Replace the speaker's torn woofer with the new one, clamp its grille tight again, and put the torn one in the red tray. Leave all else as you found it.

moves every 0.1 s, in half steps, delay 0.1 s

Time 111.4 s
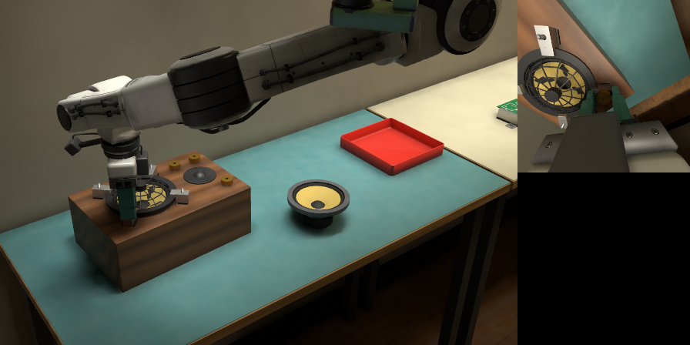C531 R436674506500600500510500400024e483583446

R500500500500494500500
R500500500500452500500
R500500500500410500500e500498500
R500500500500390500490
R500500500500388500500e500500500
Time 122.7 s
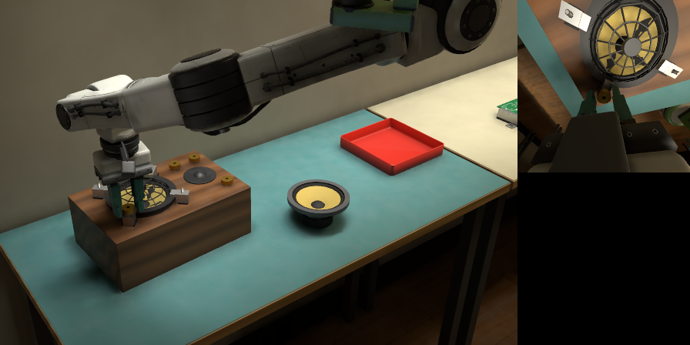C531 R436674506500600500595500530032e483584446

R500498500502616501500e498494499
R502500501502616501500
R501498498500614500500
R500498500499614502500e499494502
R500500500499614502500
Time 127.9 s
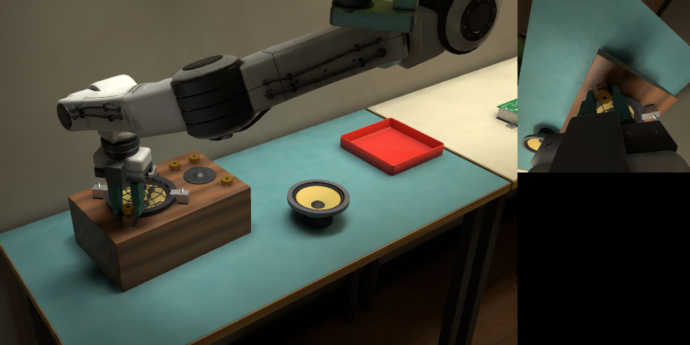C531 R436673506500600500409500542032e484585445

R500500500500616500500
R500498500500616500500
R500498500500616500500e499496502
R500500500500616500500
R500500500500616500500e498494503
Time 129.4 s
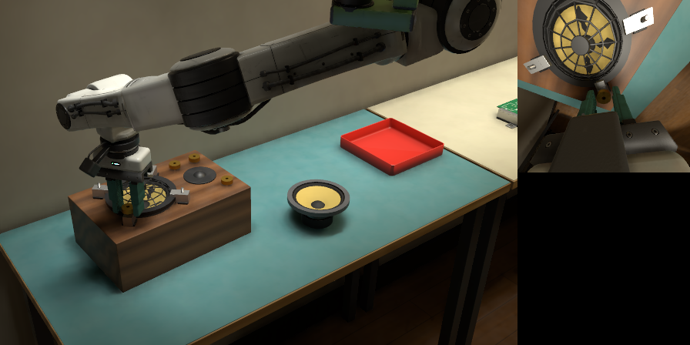C531 R436674506500600500588500453032e483583446

R500498500499610502484e499496502
R500500500500574500500
R500498500500532500500
R500500500500508500500
R500498500500494500500
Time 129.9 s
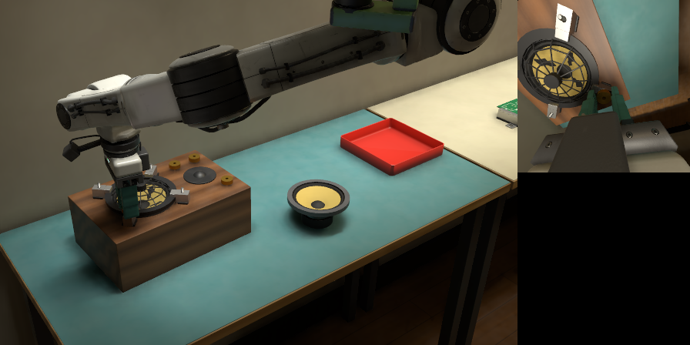C531 R436673506500600500541500409024e483582446

R500498500500454500500
R500498500500414500500e501500498
R501498498500394500490
R501498498500388500500e501500498
R501498498500388500500
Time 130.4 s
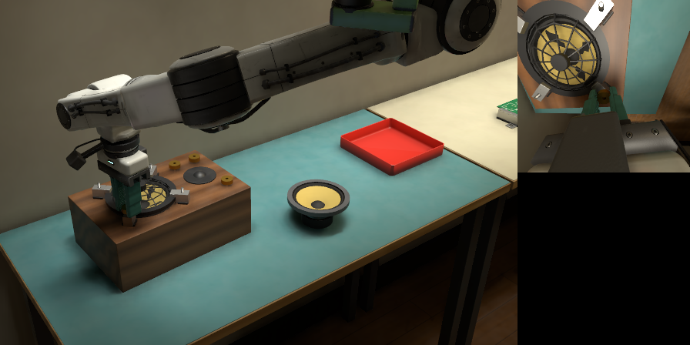C531 R436673506500600500586500449023e483583446

R501498498500388500500e500500500
R501498498500388500500
R501498498500388500500e501502498
R501498498500388500500e500500500
R501498498500388500500
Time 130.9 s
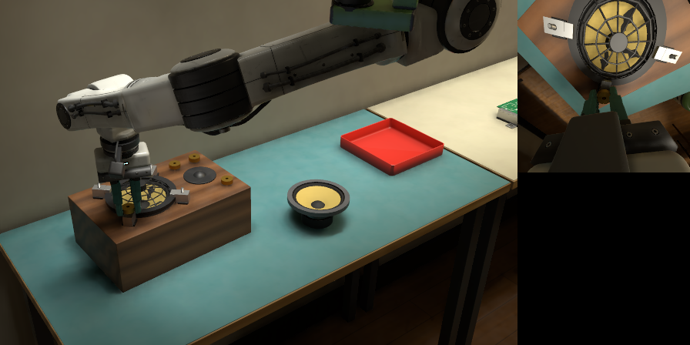C531 R436673506500600500588500548023e483584446

R503498500500388500500e500498497
R503498500500388500500
R503498500500388500500e501502498
R503498500500388500500
R503498500500388500500e501500498
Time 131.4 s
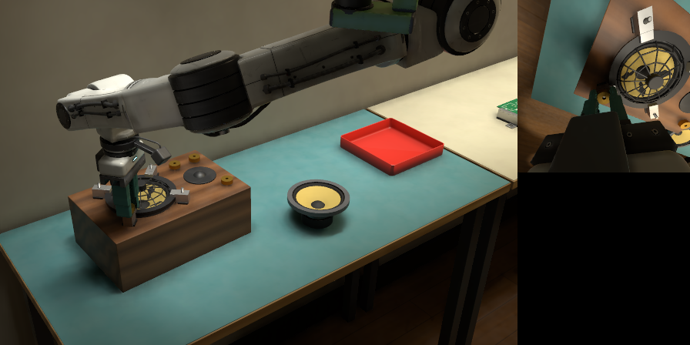C531 R436673506500600500504500600023e483584445

R503498500501388498500
R503498500500388500500e501500498
R503498500500388500500
R503498500500390500500e501502498
R502498501500396500500
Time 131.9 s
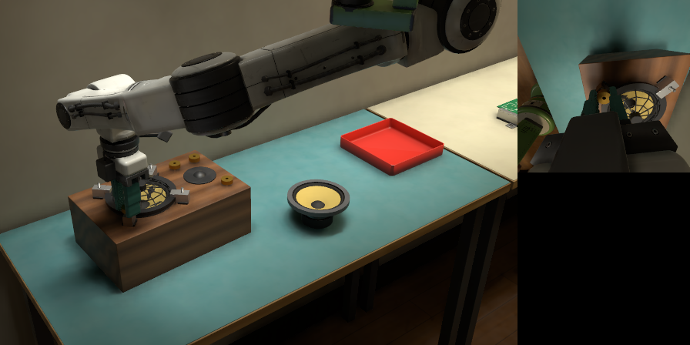C531 R436673506500600500417500555023e484585445

R502496501500430500500
R502494501500468500500e500492497
hold
R502498501500498500500
R500498500
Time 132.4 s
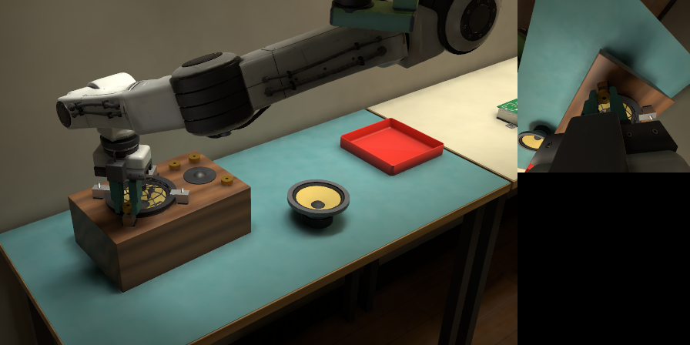C531 R436673506500600500401500515023e483585445

hold
R500496500
R500486500
R503476502500506500500
R515468511500532500500
R530468524500562500500
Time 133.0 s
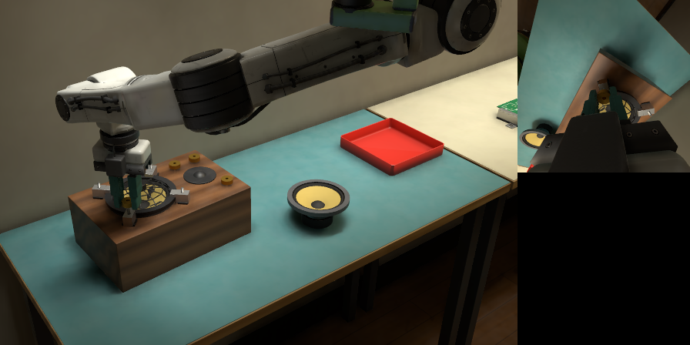C531 R437668507500600500403500525023e483582444

R549476538500576500500e496480502
R568488552501578498500e493482510
R582496565501578498500e490490520
R586500568500578500500e488494531
R588502569500578500500e485496541
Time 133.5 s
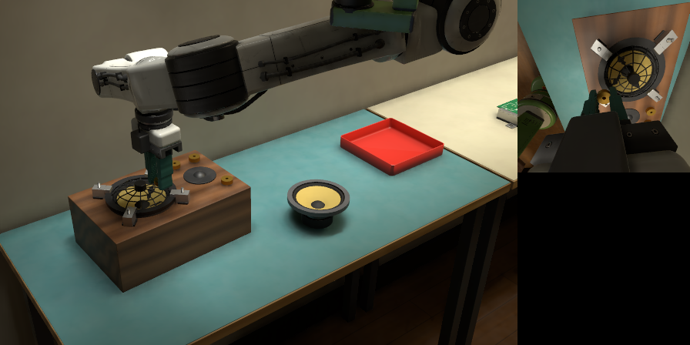C531 R455665521500600500443500582023e481579448

R586508568500578500500e485502544
R570526556500578500500e488514543
R551546539500578500500e492524541
R529552521500578500500e496522529
R513544509500572500500e499518519
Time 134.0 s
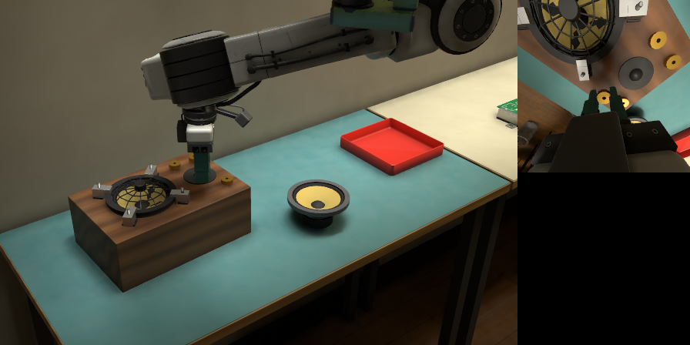C531 R471674534500600500513500599023e478582458

R503534502500546500500e501518513
R500526500500516500510e501512506
R500514500
R500506500
R500502500500500500500
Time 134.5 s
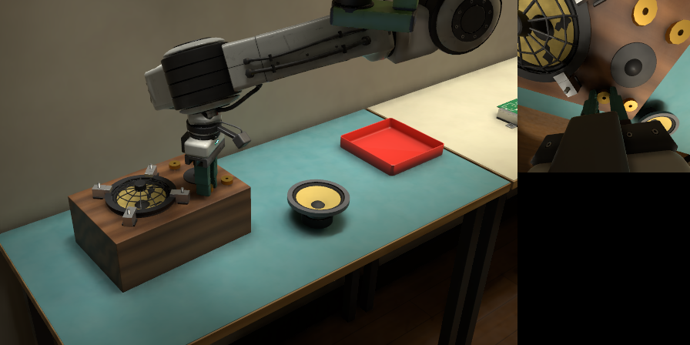C531 R472680535500600500532500595033e479585460

hold
hold
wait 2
R500480500
R497462498500498500496
R480446483500488500500
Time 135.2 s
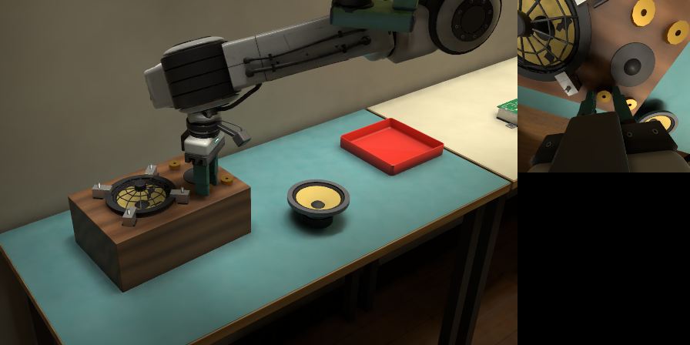C531 R471676534500600500532500595033e478583459

R464444468500476500500
R451468459500470500500
R449500458500472500500e507494473
R466510472500482500500e505504486
Re502500494
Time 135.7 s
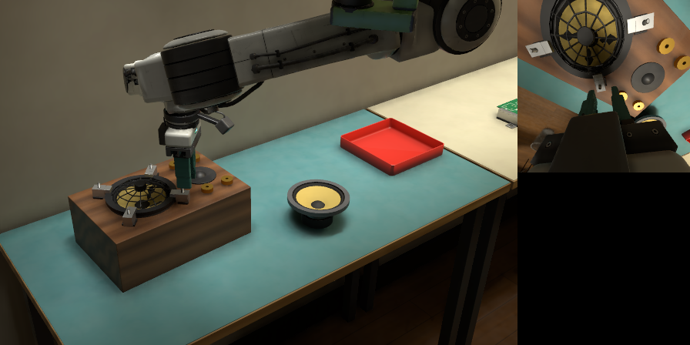C531 R461670525500600500511500599029e480579452

hold
hold
R500508500
R500518500
R500528500
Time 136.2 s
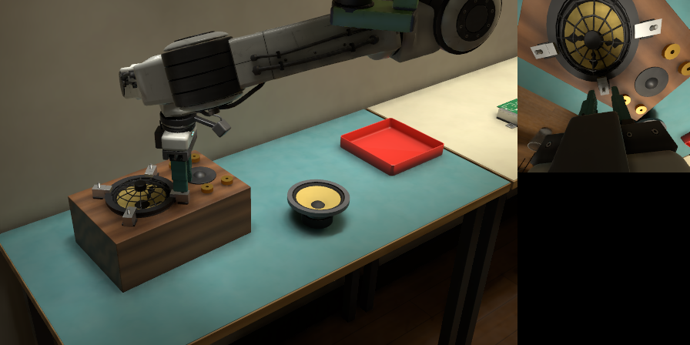C531 R460672525500600500511500599029e480580452

R502530501500500500480
R502522501
R500510500
hold
hold
